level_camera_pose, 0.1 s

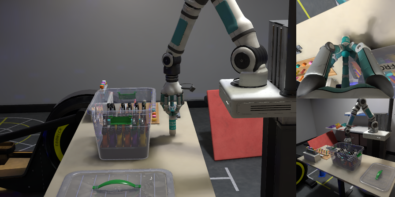R 96 599 1978, 0 100 0, -96 0 -30, 17, tips 0 -16 146, 15 -5 147, 10 14 147, -10 14 146, -16 -5 147. Base. Camera 718, -1 26 97, 100 3 0
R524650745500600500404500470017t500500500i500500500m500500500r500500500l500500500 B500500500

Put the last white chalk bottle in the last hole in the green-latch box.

R524639745500600501404500470002t500511494i485505491m490486490r509489492l516505490
